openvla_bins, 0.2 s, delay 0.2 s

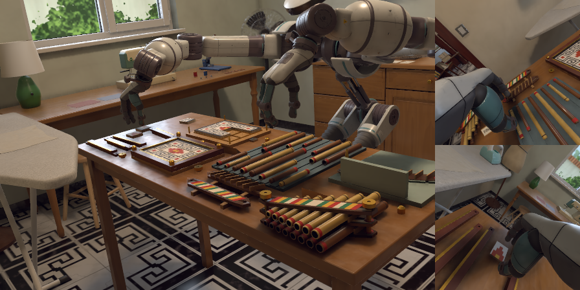R -327 -98 1699, 11 95 30, -71 -14 69, 57, tips 21 19 153, 30 97 155, 5 97 155. L 168 -80 1124, 10 95 31, 82 -25 51, 58, tips 22 -19 153, 30 -97 155, 6 -97 155. Base. Camera 1265, -10 -95 -31

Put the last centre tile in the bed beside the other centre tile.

128 129 128 128 129 128 123 128 128 128 128 128 128 128 128 128 128 128 128 128 128 128 124 128 128 128 128 128 128 128 128 128 128 128 128
